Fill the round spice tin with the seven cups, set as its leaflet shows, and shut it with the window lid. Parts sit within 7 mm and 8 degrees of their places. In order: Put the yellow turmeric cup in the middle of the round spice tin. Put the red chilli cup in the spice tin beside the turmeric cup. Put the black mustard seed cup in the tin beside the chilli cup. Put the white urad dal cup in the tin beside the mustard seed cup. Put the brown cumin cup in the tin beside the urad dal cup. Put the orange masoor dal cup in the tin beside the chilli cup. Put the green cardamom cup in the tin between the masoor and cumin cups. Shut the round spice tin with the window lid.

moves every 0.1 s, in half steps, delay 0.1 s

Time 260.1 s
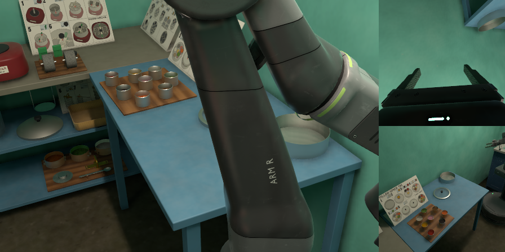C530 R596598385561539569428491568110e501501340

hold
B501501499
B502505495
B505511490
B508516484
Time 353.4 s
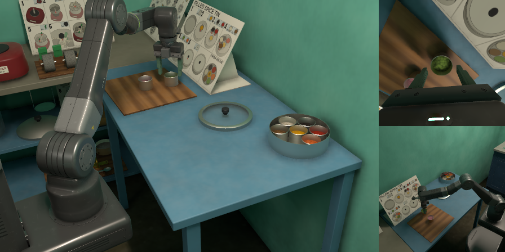C530 R472662636500600500596500470073e433576556

R499516498
R499508498
hold
hold
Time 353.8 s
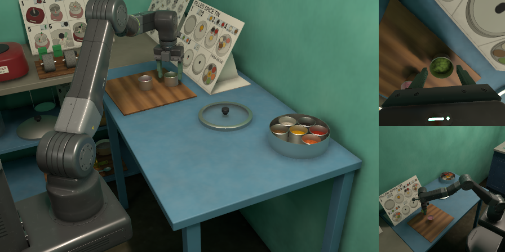C530 R472665636500600500596500470073e433576557

R499498498500500500460
R499498498500500500460
R499498498500500500460
hold
R501498497500500500460
R501498497500500500490
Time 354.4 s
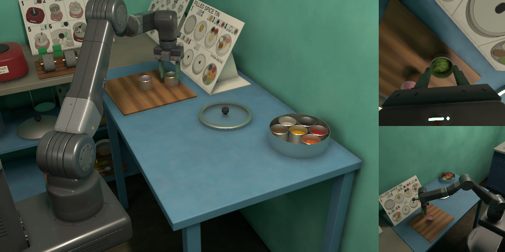C530 R472665636500600500596500470055e433576557

R499498498500500500490
R498498496500500500490
hold
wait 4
R499482498
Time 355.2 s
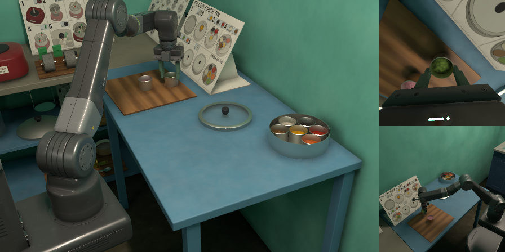C530 R472665636500600500596500470055e433576557

R499462498
R502434495
R509416485
R530428459500502500500
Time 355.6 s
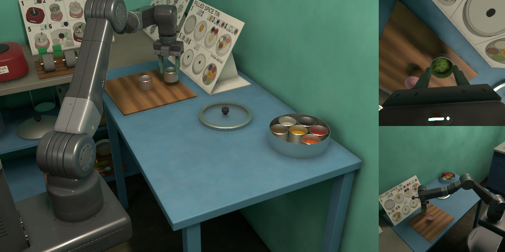C530 R473658635500600500596500470055e433574555

R551458432500506500500
R563484418500508500500
R563496414500506500500
R563500414499506498500
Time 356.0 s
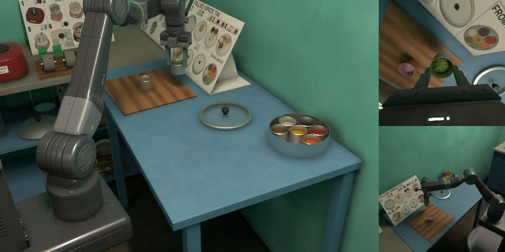C530 R484647621499600500594501466055e438564543

R565500413499506498500
R565500413500506500500
R565500413500508500500
R565500415500508500500
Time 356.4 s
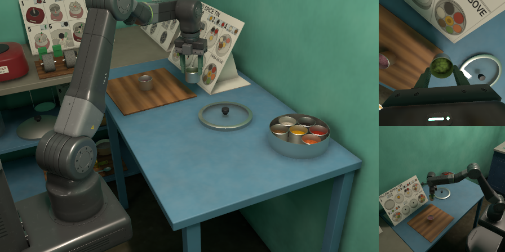C530 R496648605500600500593500463055e442560536

R563500414500506500500
R563500414499506498500
R565500413499506498500
R565500415500506500500
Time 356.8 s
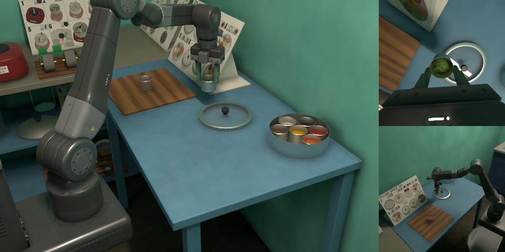C530 R512649584500600500591500458055e449557525

R565500415500508500500
R563500414500508500500
R563500414499506498500
R564502416499506498500
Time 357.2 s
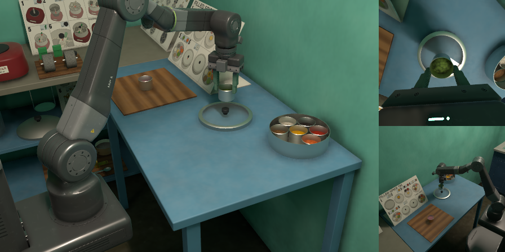C530 R527649566500600501588501453055e455556518

R564502416498506501500
R565500413498506501500
R565500413499508498500
R564500416499508498500
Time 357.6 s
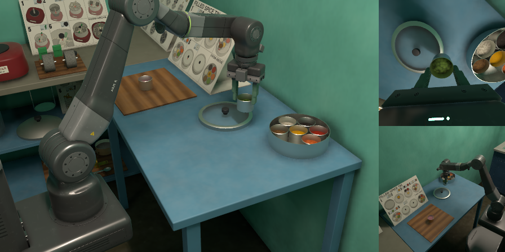C530 R541650547499600500586500449055e463558511

R562502416500506500500
R564502416500506500500
R564500416500506500500
R561500419499506498500
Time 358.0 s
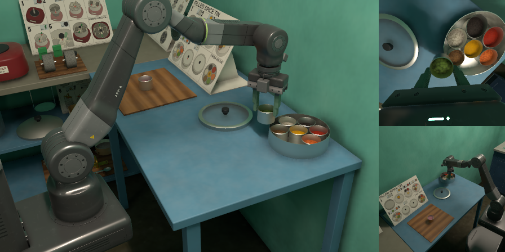C530 R555650529499600500583501444055e472561505

R556500423499506498500
R542500442
R528500464500504500500
R511498484
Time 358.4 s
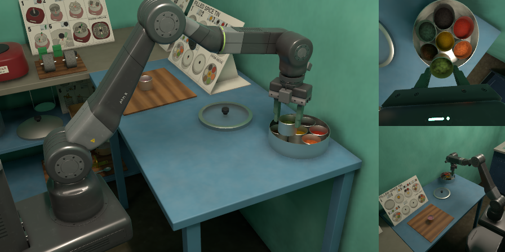C530 R566651514500600500581500442055e479566501

hold
hold
hold
hold
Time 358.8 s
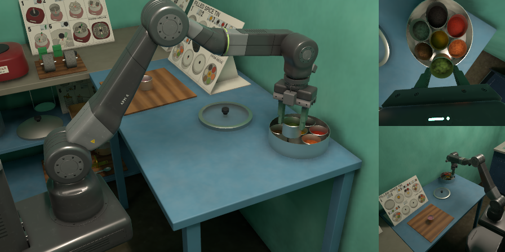C530 R567651513499600500581500441055e479566500

hold
R496498502
hold
R496498502
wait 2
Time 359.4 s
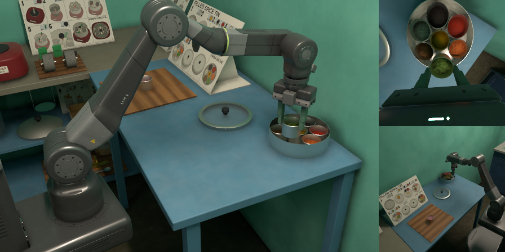C530 R567651513500600500581500441055e479566500

hold
R499506498500502500500
R499514498
R497526499500502500500
R497532499
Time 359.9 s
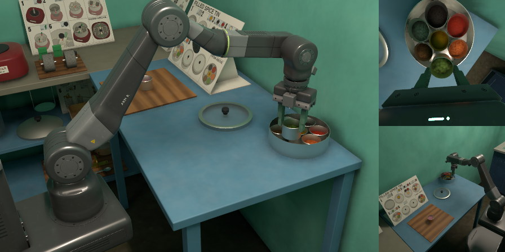C530 R567654513499600500580500440055e480566501

R498540501
R498542501
R498536501
R497526499
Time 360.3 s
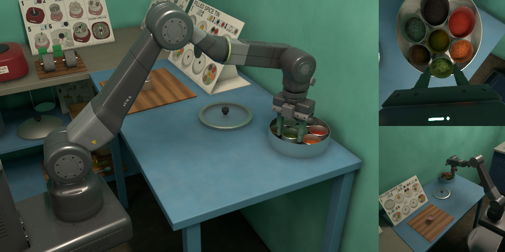C530 R567663513499600500580500440055e483569501

R497516499
R497510499
R498504501
hold
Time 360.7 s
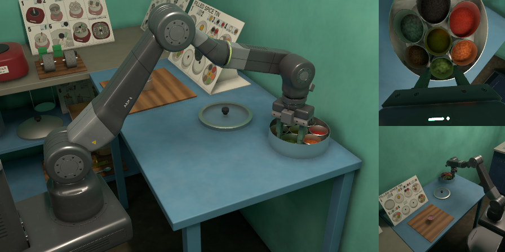C530 R567666513499600500580500440055e483570502

hold
R498500501500500500510
R497500499500500500506
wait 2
R498488501
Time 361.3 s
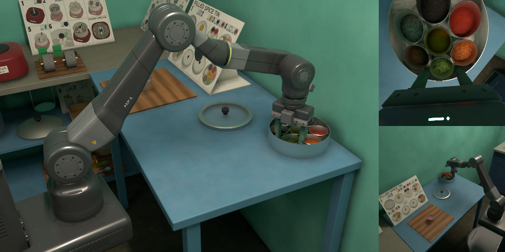C530 R567666513499600500580500440063e483570502

R498472501
R492452508501500497500
R482430519505502496500
R464434538509504492497
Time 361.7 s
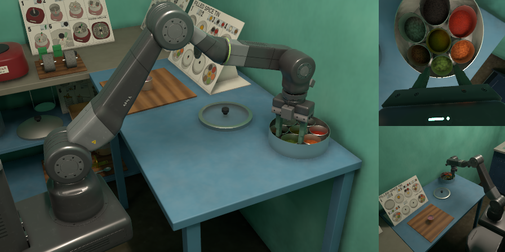C530 R566659514500600501580500439061e479565501

R444466562516504487500
R430492579520504485497
R425500583520506485500
R426502580520508485500
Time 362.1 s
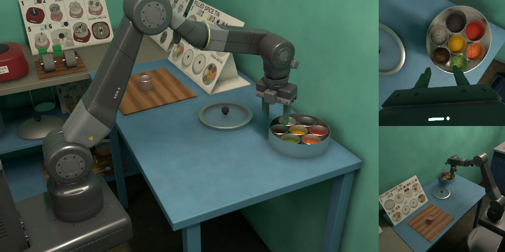C530 R554652528510599512577500437055e464555502

R426502580521506482500
R426502580521506482495
R426502580519506483500
R428502580519506483500
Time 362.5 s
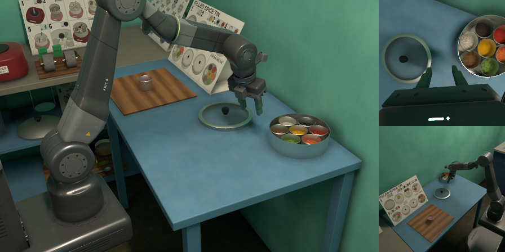C530 R538653546524594526574500433050e449548503

R428502580521506482500
R436512578519504483496
R450526574516504487500
R471534558511502491500
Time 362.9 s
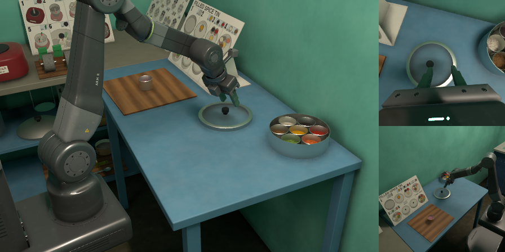C530 R524656563537586536571499430046e441546507

R493534534
R504526514
R503512503502500499500
hold
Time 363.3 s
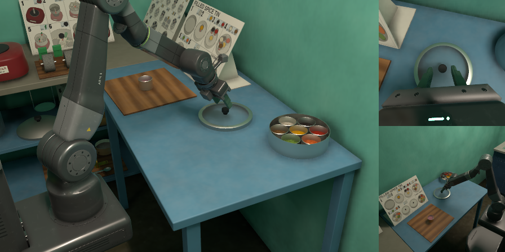C530 R522662570539583539571500429046e443549512

hold
hold
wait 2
R501498497
hold
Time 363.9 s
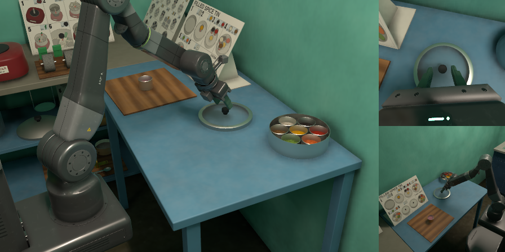C530 R523662570540583540570500429046e443549512

hold
hold
R500512500
R501524502
R503530503
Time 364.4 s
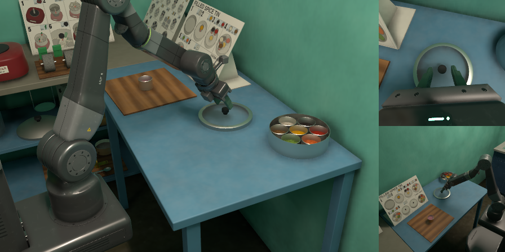C530 R523664570540583540570500429046e445550513

R504528505
R501518502
hold
hold
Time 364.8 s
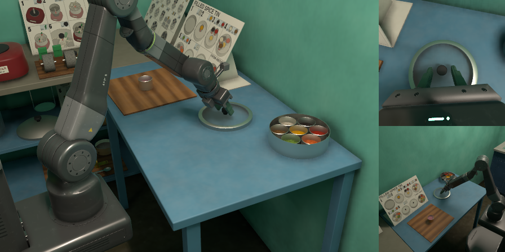C530 R524669571540583540571500429046e447552516

R499496498500500500460
R499498498500500500460
R499498498500500500460
R499498498500500500460
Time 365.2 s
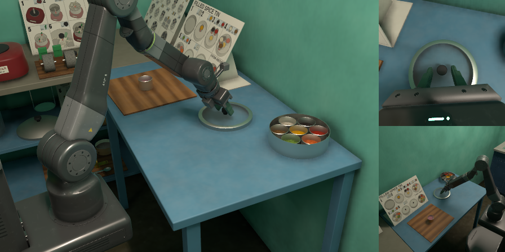C530 R524669571540583540571500429029e447552516

hold
hold
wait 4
R499484498
R499464498
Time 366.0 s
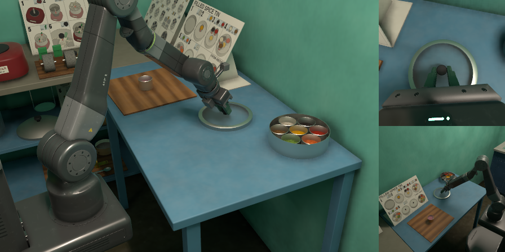C530 R524669571539583539571500429025e447551515

R499436498
R504416494500502500500
R527420477500506500500
R553442457500512500500
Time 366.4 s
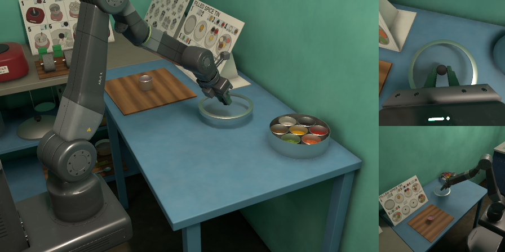C530 R525654570540583539570500428025e441547508

R571470443500516500500
R578492433500518500500
R582504432501518497500
R582506432501518497500
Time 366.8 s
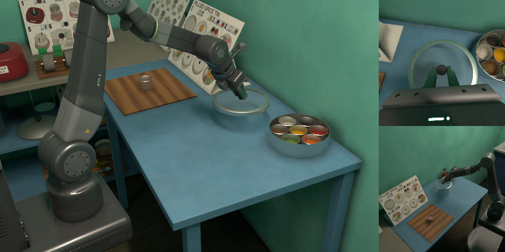C530 R540650557544583534561500421025e447548505

R580506433500518500500
R580504433500518500500
R580504433499518498500
R578504433499518498500
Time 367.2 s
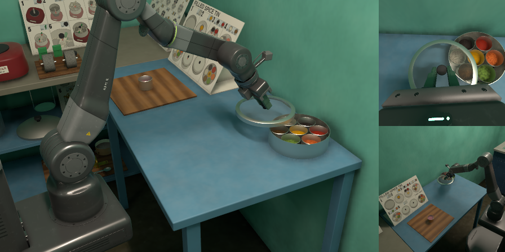C530 R558651543548583528550501413025e458552503

R577504436500516500500
R571502438500516500500
R552502453499512498500
R531500471499508498500
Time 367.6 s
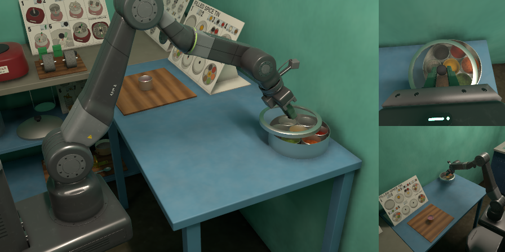C530 R575653529551583522539500408025e467557501

R514498487
hold
hold
hold
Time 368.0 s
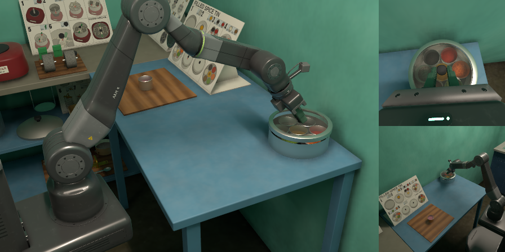C530 R578653527552583520537500407025e468557500

hold
hold
R496498502
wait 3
R498500501
R500506500
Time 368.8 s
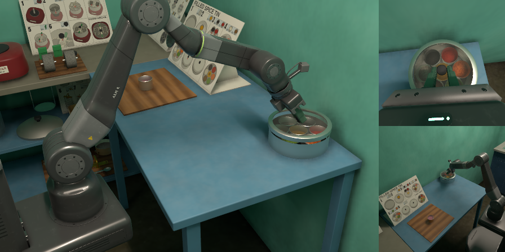C530 R578653527552583521537500407025e468557501

R499512498
R497514499
R497514499
R498514501
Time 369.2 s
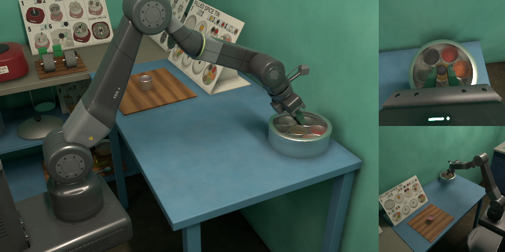C530 R578656527552583521537500407025e470559501

R497512499
R497508499
hold
hold
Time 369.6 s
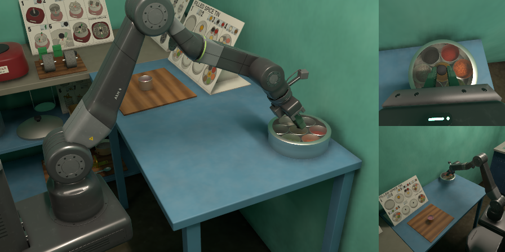C530 R578658527552583521537500407025e471559501

R498502501500500500519
hold
hold
hold
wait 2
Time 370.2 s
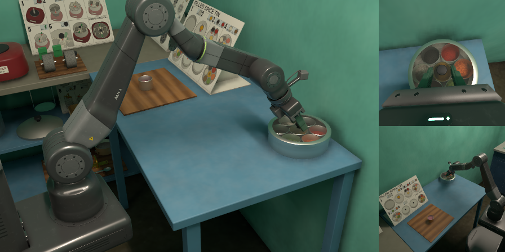C530 R578659527552583521537500407044e471559502

R497490499
R497478499
R492460497
R482438493
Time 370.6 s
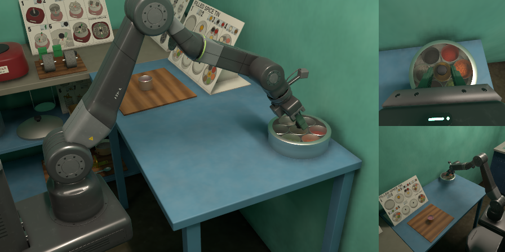C530 R578656527552583521537500407044e469558501

R463426486
R446428480
R438434477
R439438476
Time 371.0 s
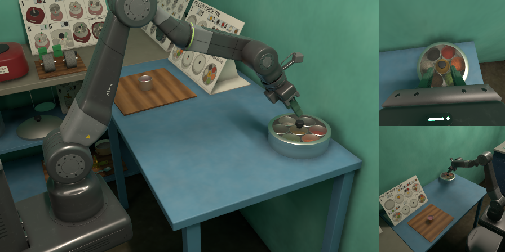C530 R569641524552583521537500407044e455549495

R450448480
R466466487
R480482494
R490492498
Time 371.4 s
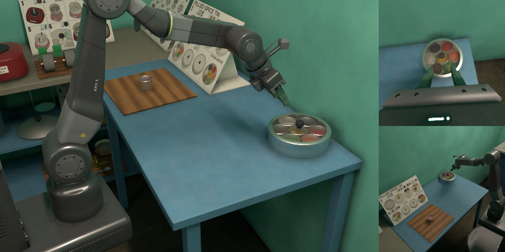C530 R560632520552583521537500407044e446545492

hold
R499498498
hold
hold
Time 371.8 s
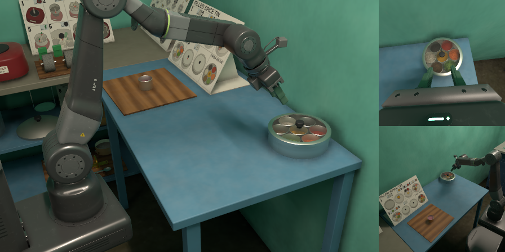C530 R559631520552583521537500407044e446545491

hold
hold
hold
hold
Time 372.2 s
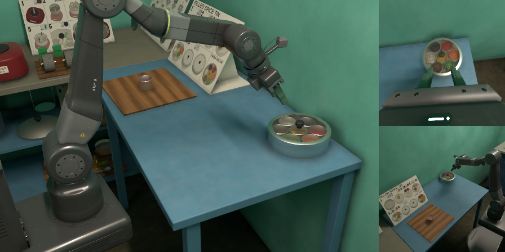C530 R559631520552583521537500407044e446545491

hold
hold
hold
hold
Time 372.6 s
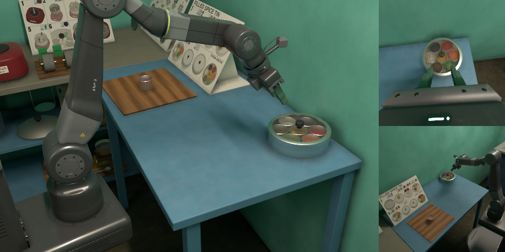C530 R559631520552583521537500407044e446545491

done
